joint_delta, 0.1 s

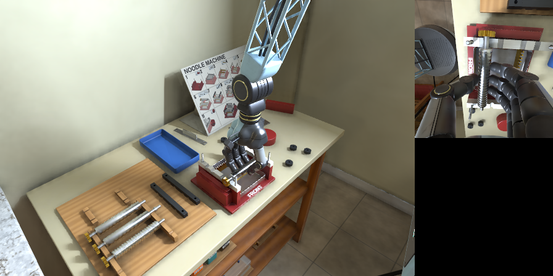R joints -4 39 -7 124 17 18 -7, 588 -14 97, 0 1 -100, 98 -18 0, 19, tips 0 -22 175, 30 20 178, 0 20 178, -30 20 178. Torso joints 647. Base. Camera 275 586 697, 50 -64 -59, -80 -60 -3

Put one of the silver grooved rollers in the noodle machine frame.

R500500500500500500500485t500514495i500492497m500491497r500490497 B500500500
